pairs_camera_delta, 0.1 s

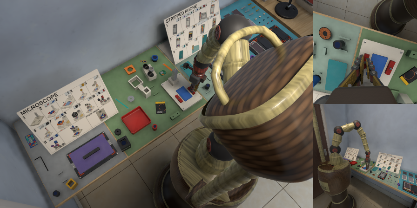R 216 -89 1450, -4 45 89, -58 72 -39, 6. Base. Camera 2092, 3 -46 -89

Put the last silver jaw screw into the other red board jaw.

position x=-2 y=+3 z=+0 rotation rx=-0.9 ry=+13.6 rz=+26.2 grip=-6 | base forward=+0 left=+0 turn_left=+0.0
